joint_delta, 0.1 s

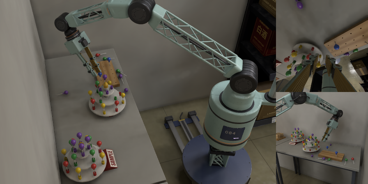R joints 99 57 57 6 97 10, -72 -840 154, 19 49 -85, -94 35 -1, 31. Torso joints 50. Base. Camera 1373 -430 1397, -72 -7 -69, -11 99 0

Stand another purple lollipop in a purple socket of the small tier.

R535495526501478445499 B500500500
